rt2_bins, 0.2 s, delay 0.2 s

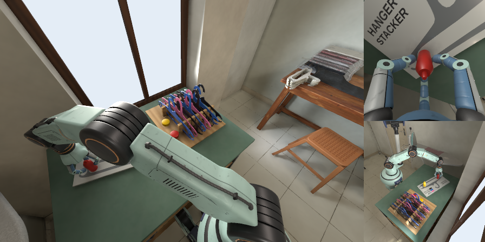R 510 358 67, 0 0 -100, -100 -6 0, 41, tips 0 -29 146, 25 14 146, -25 14 146. Base. Camera 40 163 668, 52 -40 -75, -61 -80 0

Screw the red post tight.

0 128 128 128 127 129 134 181 128 128 128 128 128 128 128 128 128 128 128 128
